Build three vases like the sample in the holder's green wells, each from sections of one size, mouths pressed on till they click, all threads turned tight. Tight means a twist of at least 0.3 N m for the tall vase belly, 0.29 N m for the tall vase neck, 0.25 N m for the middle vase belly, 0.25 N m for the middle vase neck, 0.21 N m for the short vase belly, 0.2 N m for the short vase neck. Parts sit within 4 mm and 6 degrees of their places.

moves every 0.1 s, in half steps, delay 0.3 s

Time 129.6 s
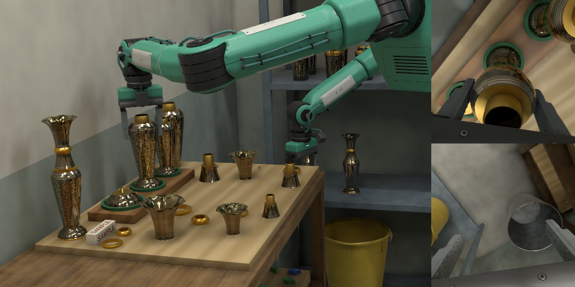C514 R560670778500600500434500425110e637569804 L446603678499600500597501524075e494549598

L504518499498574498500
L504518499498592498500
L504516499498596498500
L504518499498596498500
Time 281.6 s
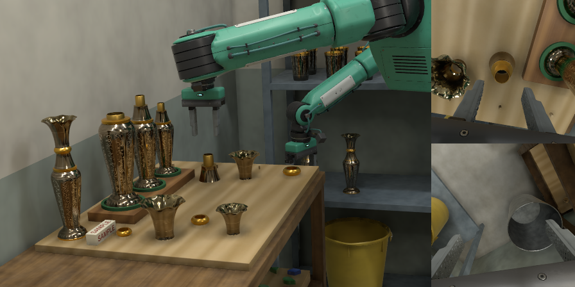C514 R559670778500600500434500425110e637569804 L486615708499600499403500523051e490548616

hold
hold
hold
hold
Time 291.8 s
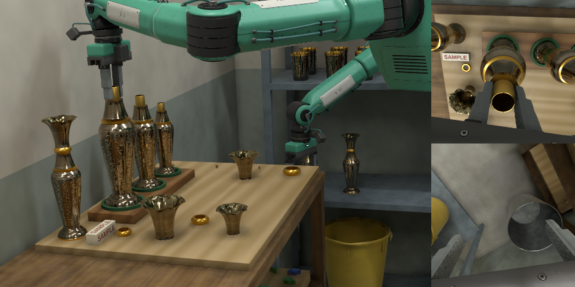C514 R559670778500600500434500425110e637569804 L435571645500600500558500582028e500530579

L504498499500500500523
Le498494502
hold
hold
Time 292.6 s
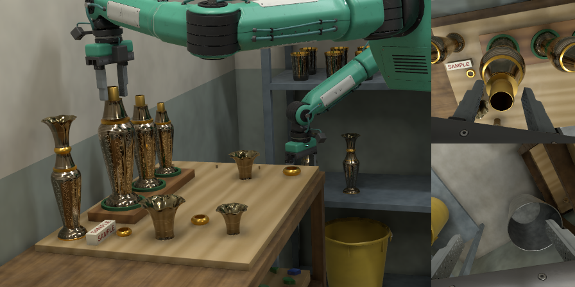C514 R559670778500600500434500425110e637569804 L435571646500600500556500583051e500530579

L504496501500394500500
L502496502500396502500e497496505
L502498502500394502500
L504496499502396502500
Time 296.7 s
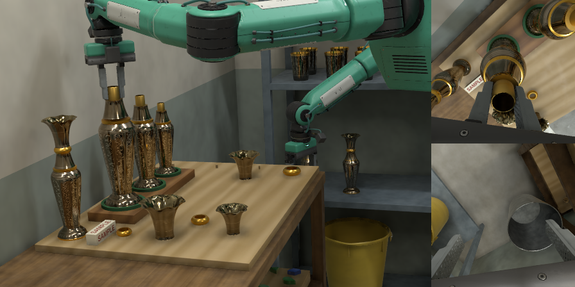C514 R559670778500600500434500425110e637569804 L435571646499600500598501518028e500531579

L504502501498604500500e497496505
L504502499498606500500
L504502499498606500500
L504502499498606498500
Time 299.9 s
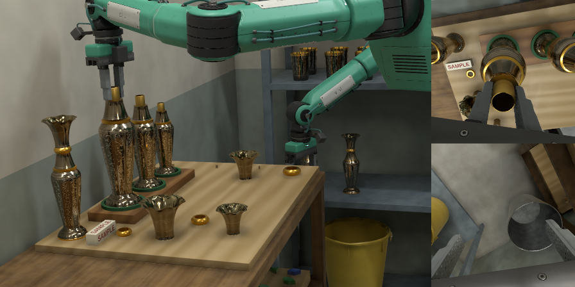C514 R559670778500600500434500425110e637569804 L435571645499600500561501579028e500530579

L504498499500492500500
L504496499500456500500e497496505
L504496501500418502500
L502496502500400502500
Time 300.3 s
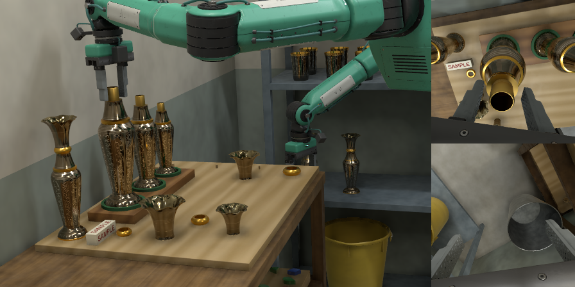C514 R559670778500600500434500425110e637569804 L435571646500600500560501580051e500530579

L504498499500396500500
L502498500502394500500e497498505
L502496500500394502500
L504496499500394502500
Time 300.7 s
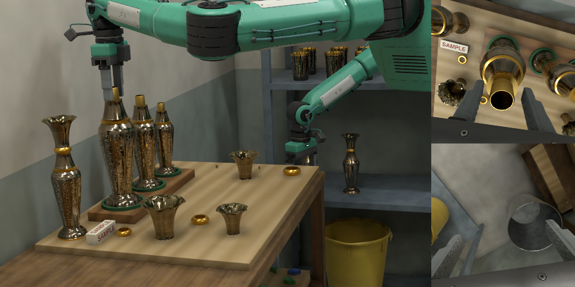C514 R559670778500600500434500425110e637569804 L435571646499600499506501600051e499530579

L506498501500396502500
L504498501500394500500
L502496500502394500500e497496505
L502496500502394502500
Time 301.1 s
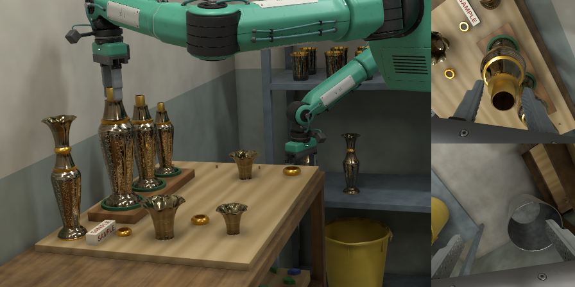C514 R559670778500600500434500425110e637569804 L435571645499600499433500575051e500530579

L504496499500396502500
L504498499500396500500
L504498501500394500500
L502498502500396500500
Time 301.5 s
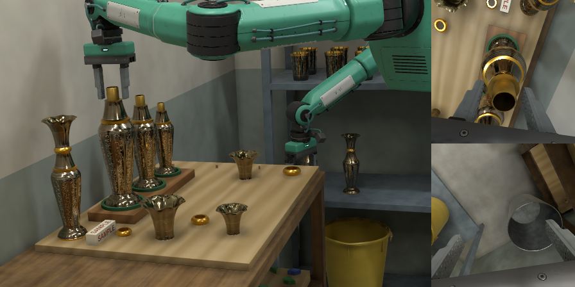C514 R559670778500600500434500425110e637569804 L435571646499600500400499506051e500530579

L504498501502394502500e497500505
L504498499502394502500
L504496499500394500500
L504496499500396500500
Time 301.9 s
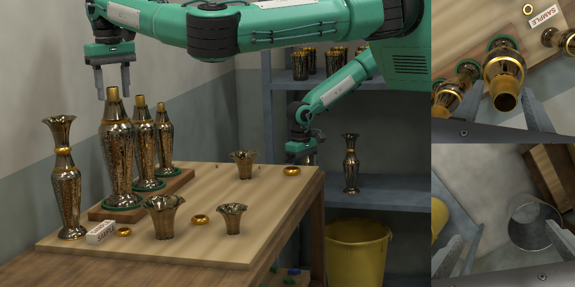C514 R559670778500600500434500425110e637569804 L435572646500600499425499434051e500531579

L502498502500394502500e497496505
L502496500502394502500
L504496499502394502500
L504498499500396500500
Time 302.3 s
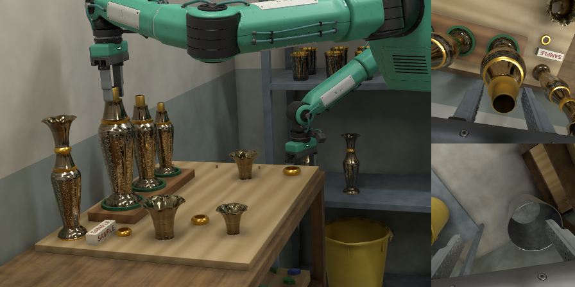C514 R559670778500600500434500425110e637569804 L435571646499600499493499400051e499531579

L504498499500396500500
L502498502502396502500
L504496501502394502500e498498502
L504496499500394500500
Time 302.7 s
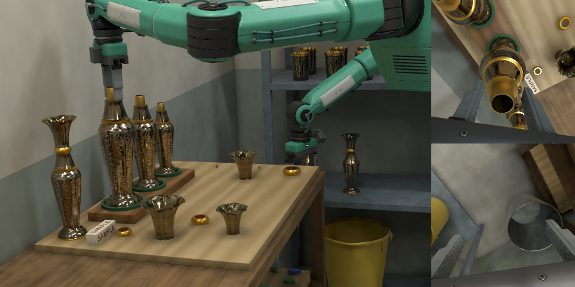C514 R559670778500600500434500425110e637569804 L435571645500600499565500424051e499531579

L504496499500394500500
L504498501500394502500
L502496502500404502500
L502498500500438500500
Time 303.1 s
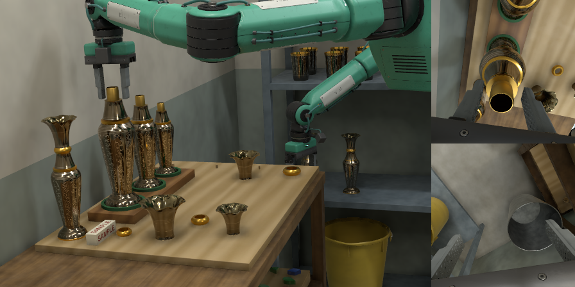C514 R559670778500600500434500425110e637569804 L435571645500600499600500493051e499531579

L504498499500476500500
hold
hold
L504496499500502500460
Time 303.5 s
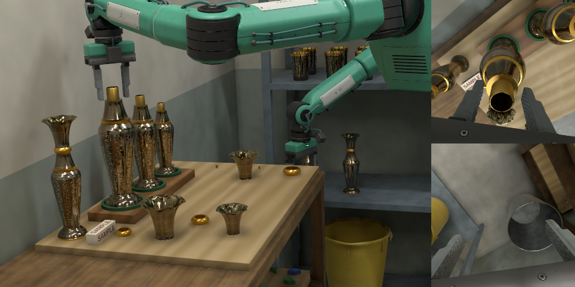C514 R559670778500600500434500425110e637569804 L435571645500600499588501547051e499532580

L502496500500500500460
L502498502500500500462
L504498501
L504498501500508502500
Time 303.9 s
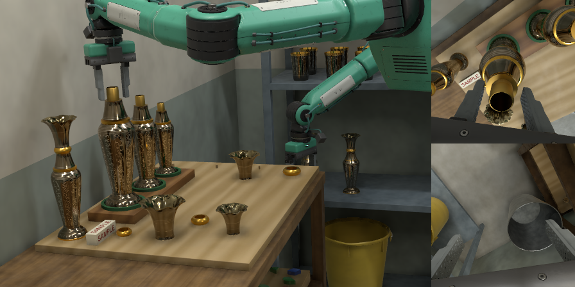C514 R559670778500600500434500425110e637569804 L435571645500600499588501547029e499532580

L504500501500544502500e498496502
L502500502500582500500
L502502502500602500500
L504504499500604500500
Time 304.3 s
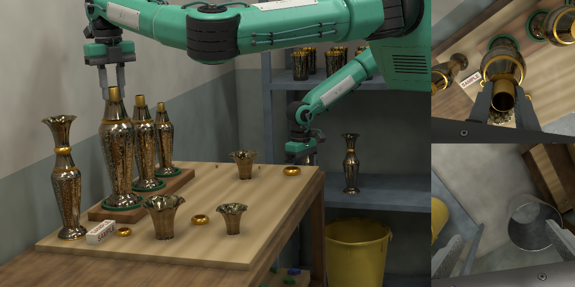C514 R559670778500600500434500425110e637569804 L435571645500600499591501542028e499531579

L504504501500606500500e498500502
L504504501500606500500
L502504502500606498500
L502504500500606498500
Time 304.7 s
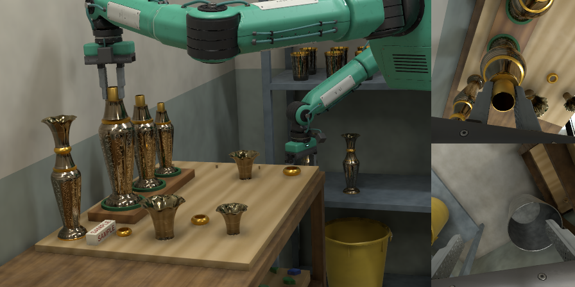C514 R559670778500600500434500425110e637569804 L435571645499600499595501470028e500531579

L504504499500606498500e498498502
L506504501500604500500
L506504501498606500500
L504504499498606498500
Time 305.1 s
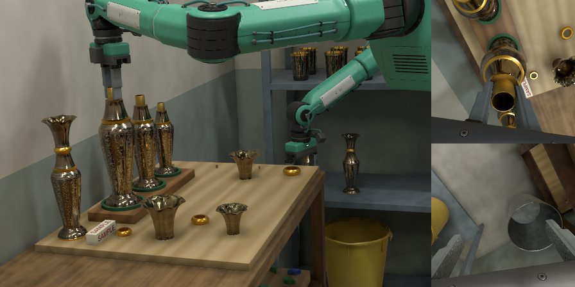C514 R559670778500600500434500425110e637569804 L435571645499600500547500412028e500531579

L502504500498606498500
L504504499498606498500e497496505
L504504499498604498500
L504504499498606498500
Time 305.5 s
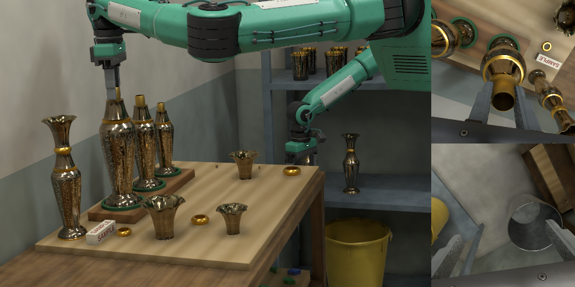C514 R559670778500600500434500425110e637569804 L435571646499600500471500404028e500531579

L504504499498608500500
L504504499498608500500
L504504499498606500500
L504504499498604500500e497496505
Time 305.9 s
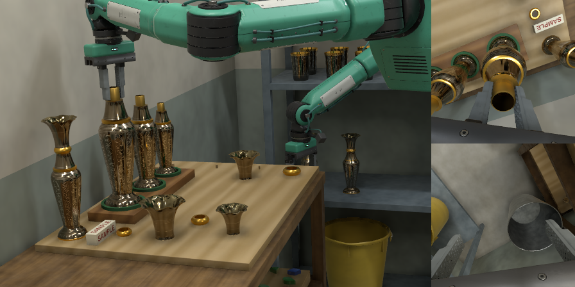C514 R559670778500600500434500425110e637569804 L435571646499600500417499444028e500530579

L504504499498606500500
L504504497498606500500
L504504499498606500500
L502504500498606500500
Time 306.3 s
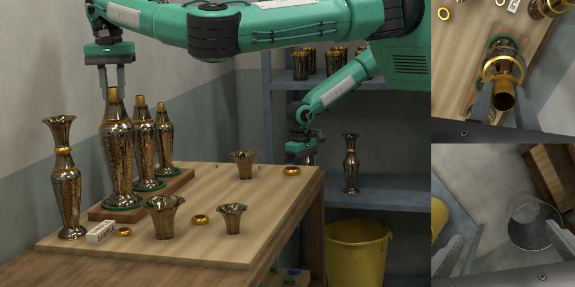C514 R559670778500600500434500425110e637569804 L435571646500600500404500528028e500530579

L502504500498608500500e497496505
L504504499498606502500
L504502499498606502500
L502500500498606500500
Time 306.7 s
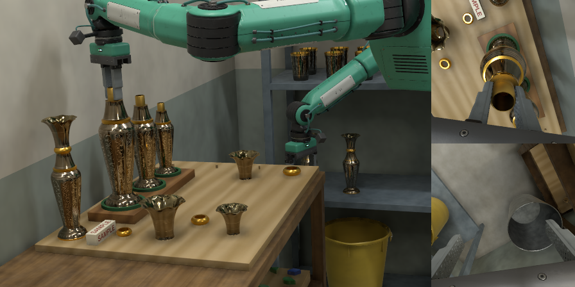C514 R559670778500600500434500425110e637569804 L435572646500600500452500588028e499530579

L502500500498604500500
L504498499500598500500
L504498499500562502500
hold
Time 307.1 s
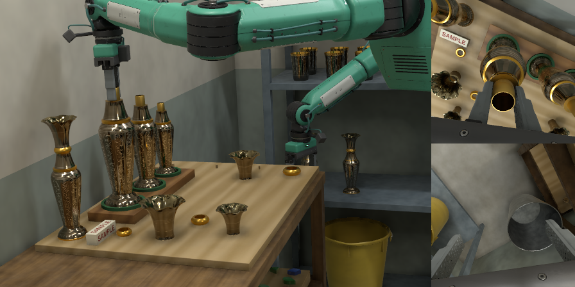C514 R559670778500600500434500425110e637569804 L435572646500600500528500596028e499530580

hold
hold
L502498502500500502523
hold
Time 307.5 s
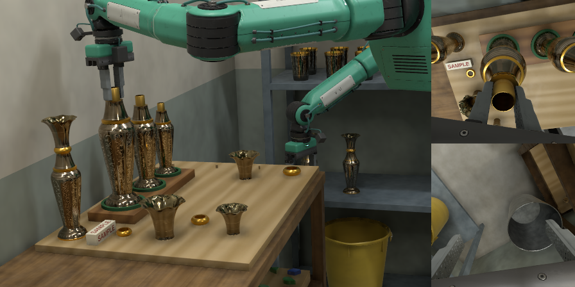C514 R559670778500600500434500425110e637569804 L435572645500600500561500579028e500530579

L504498499
L504496499500500500500
L504496499500476500500
L502498500500434500500e495496507
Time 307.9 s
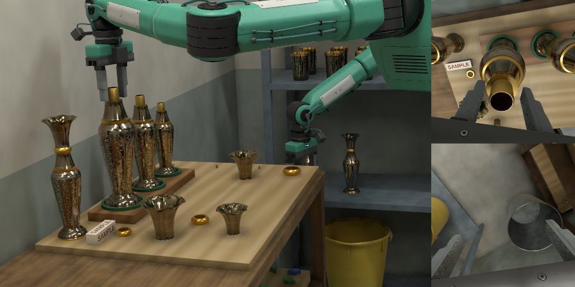C514 R559670778500600500434500425110e637569804 L435572646499600500561501579051e500530579

L504498499500404500500
L504496499500392502500
L504498499500390502500
L502498500500392502500
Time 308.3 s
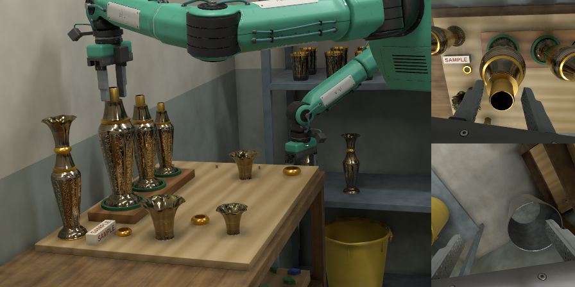C514 R559670778500600500434500425110e637569804 L435572645500600499534501594051e500530579

L502496502500392500500e495494507
L504496501502392500500
L504496501502392502500
L504498499500392502500
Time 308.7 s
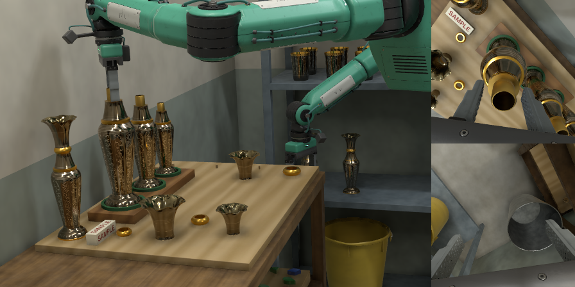C514 R559670778500600500434500425110e637569804 L435572645499600499455500589051e500530579

L504498499500392500500
L504498499500392500500
L502496500500392500500
L502496502500392502500e497494505
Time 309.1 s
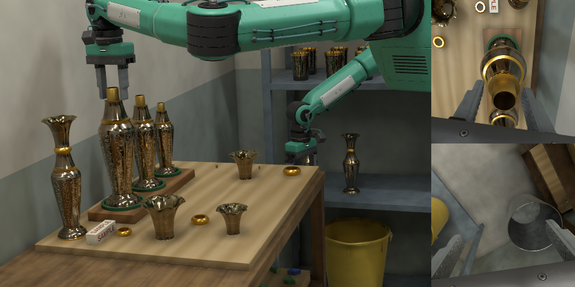C514 R559670778500600500434500425110e637569804 L435572646499600500404499529051e500530579

L504498501500392502500
L504496499502392502500
L504498499502392500500
L502498500502390500500
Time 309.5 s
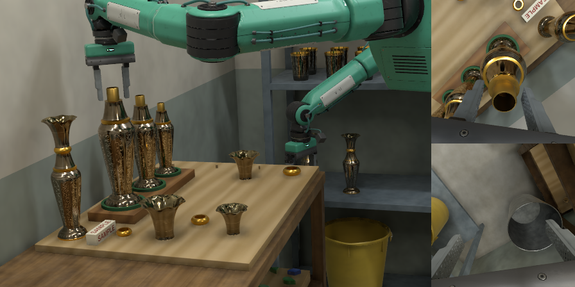C514 R559670778500600500434500425110e637569804 L435572646499600499412499452051e500530579

L502496502500392502500
L504498501500392502500
L504498501502392500500e497496505
L504496499502392500500
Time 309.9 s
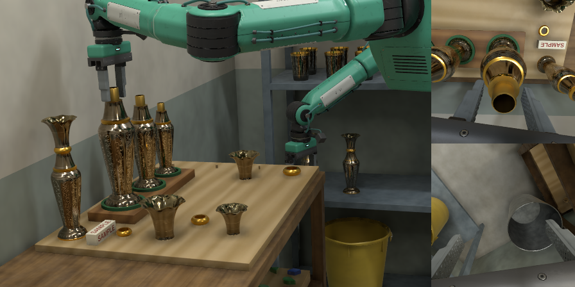C514 R559670778500600500434500425110e637569804 L435572645499600500474500403051e500531579

L504496499500392502500
L504498499500392502500
L502498500500390502500
L502498500502392500500
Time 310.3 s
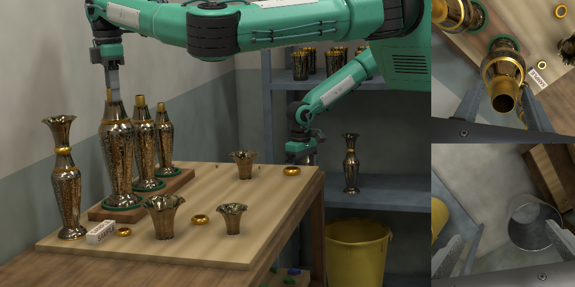C514 R559670778500600500434500425110e637569804 L435572646500600500551500414051e500531579

L504496501502392502500e497498505
L504496501500392502500
L504496499500416500500
L504498499500460500500
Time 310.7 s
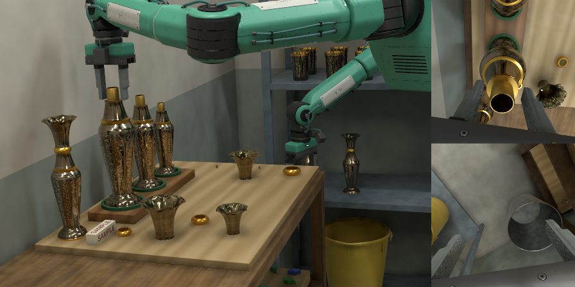C514 R559670778500600500434500425110e637569804 L435572646500600500597500477051e500531579

hold
hold
L502496500500500500500
hold
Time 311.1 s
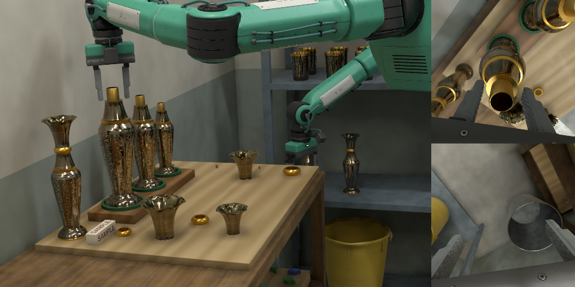C514 R559670778500600500434500425110e637569804 L435572646499600499597501525051e500531579

hold
L504498501500500500460
L504498501500500500460
L504498501500500502460
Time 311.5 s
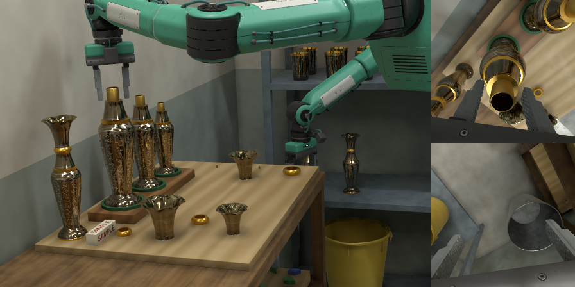C514 R559670778500600500434500425110e637569804 L435572645500600499597501525051e499531579

L504496499500500502472
L504500499
L502506500
L502510500
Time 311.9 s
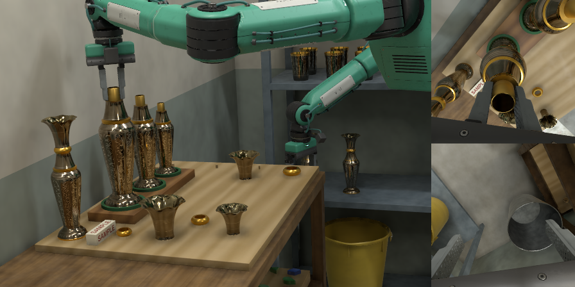C514 R559670778500600500434500425110e637569804 L435572646499600499597501525028e500531579

L502514500
hold
L502516500
L504518499500522500500
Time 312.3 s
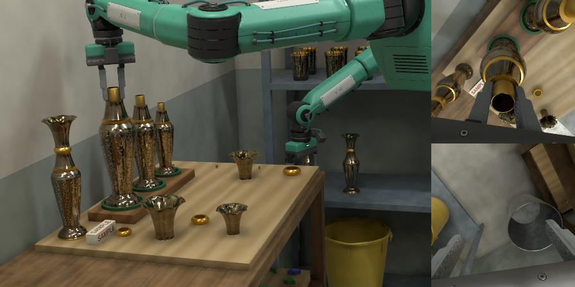C514 R560670778500600500434500425110e637569804 L435572645499600500597501525028e499531579

L504518499500560500500
L504518499498588500500
L504516499498598498500
L502516500498598498500
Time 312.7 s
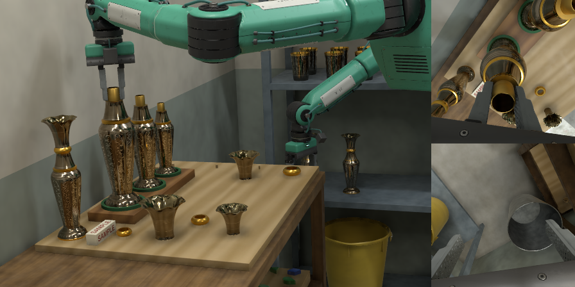C514 R560670778500600500434500425110e637569804 L435572646499600500600501507028e500531579

L502516500498598500500
L504516499498596500500
L504516499498598500500
L504516499498598498500
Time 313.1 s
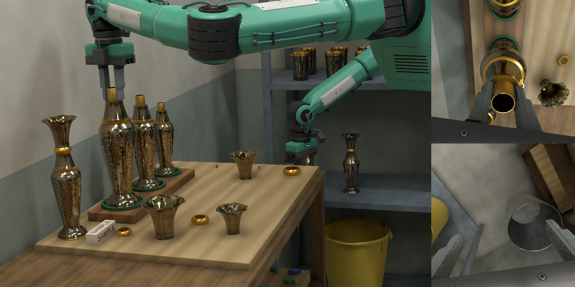C514 R560670778500600500434500425110e637569804 L435572646499600500580501440028e499532580

L504516499498600498500
L504518501498600498500
L504516501498598498500
L504516499498596498500
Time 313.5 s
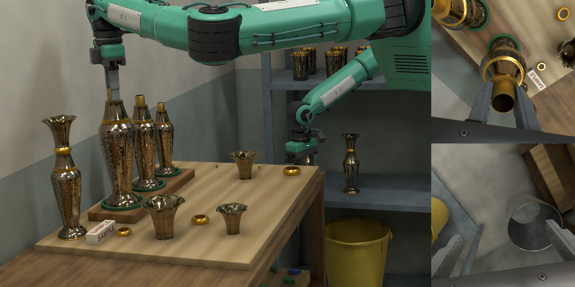C514 R560670778500600500434500425110e637569804 L435572645499600500521500402028e499533580

L504516499498598498500
L504518499498600498500
L504518501498598498500
L504518501498598498500
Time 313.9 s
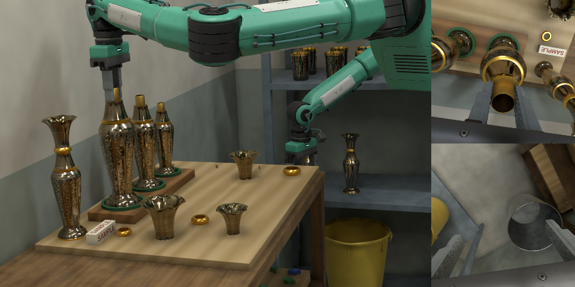C514 R560670778500600500434500425110e637569804 L435572645499600500460500409028e500533579

L504516499496598499500
L504518499496598499500
L504518499498600500500
L504516501498598500500
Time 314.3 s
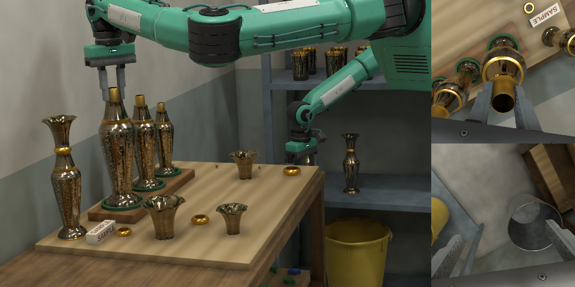C514 R560670778500600500434500425110e637569804 L435572645499600500406499465028e499533580

L504516501498600500500
L504518501498600500500
L504516499498592500500
L502516500498576500500
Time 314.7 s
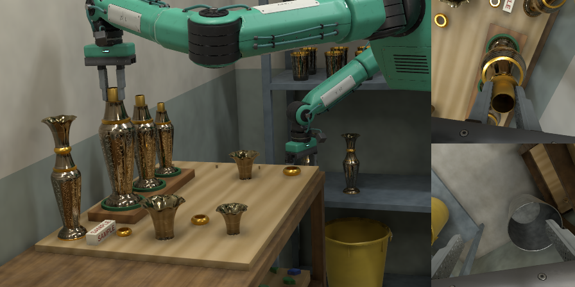C514 R560670778500600500434500425110e637569804 L435572646499600500406499535029e499534580

L502516498498552500500
L500518498500528502500
L500518498498514502500
L500518498498512502500
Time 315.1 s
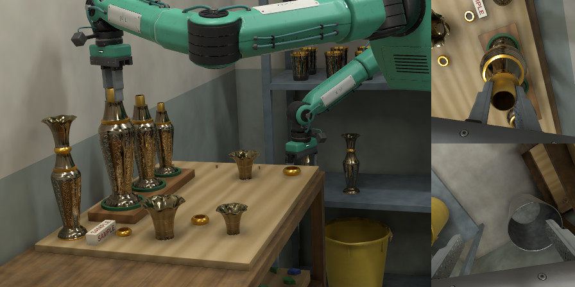C514 R560670778500600500434500425110e637569804 L436572646500600500437500578028e499534580

L500518498498512502500
L500518498498512502500
hold
hold
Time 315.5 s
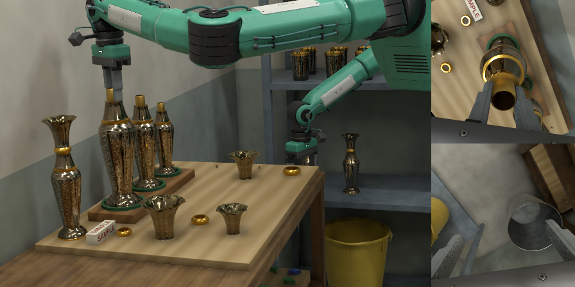C514 R560670778500600500434500425110e637569804 L436572646500600500442500582028e499534580

L500500498500500500500
hold
hold
hold
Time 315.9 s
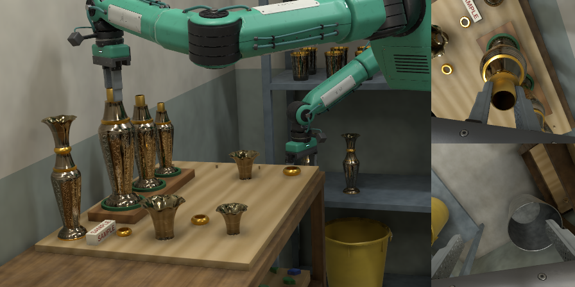C514 R560670778500600500434500425110e637569804 L436572646500600500444500583028e499534580

hold
hold
hold
L502498500500500500500
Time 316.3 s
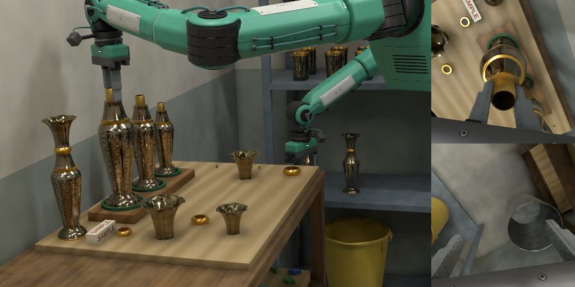C514 R560670778500600500434500425110e637569804 L435572646500600500443500583028e499534580

hold
hold
hold
L504498501500500500526
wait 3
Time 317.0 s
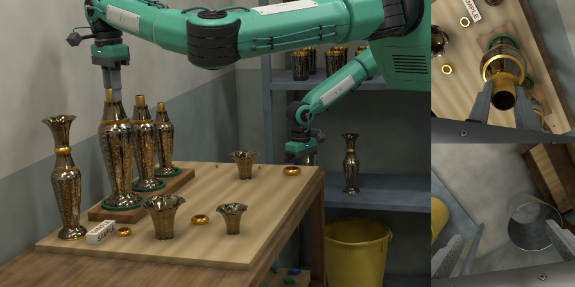C514 R559670778500600500434500425110e637569804 L435572646500600500443500583028e499534580

hold
L504494499498504502500
L504488499498506502500
L504466499
L504436499
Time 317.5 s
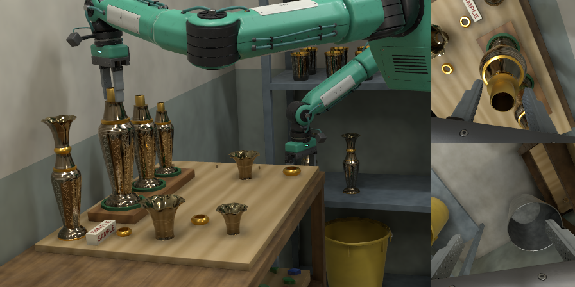C514 R559670778500600500434500425110e637569804 L435572646500600500444500583054e499534580

L515424495500492502500
L533428492500482502500
L550450485500472500500
L559476479500466500500
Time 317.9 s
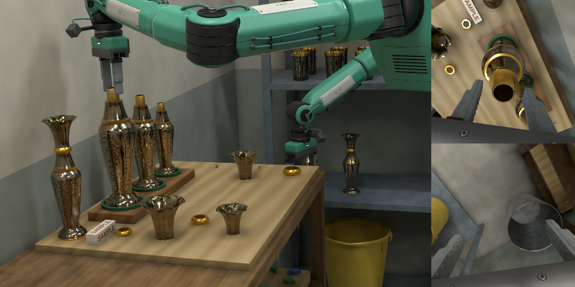C514 R559670778500600500434500425110e637569804 L436564646500600500445500584054e499532581

L558502473500462500500
L553520470500462500500
L547534469500462498500
L541540468500462498500
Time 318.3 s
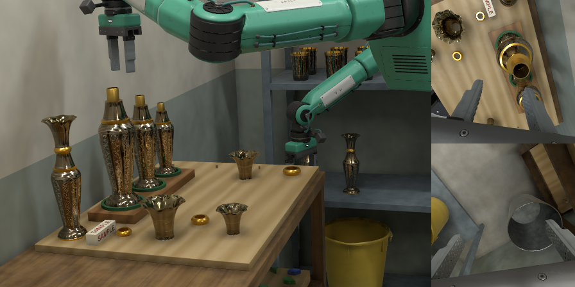C514 R559670778500600500434500425110e637569804 L446555642498600500428499570054e503530573

L533546470502462500500
L525550469502462500500
L519552468500462500500
L513552469500462500500
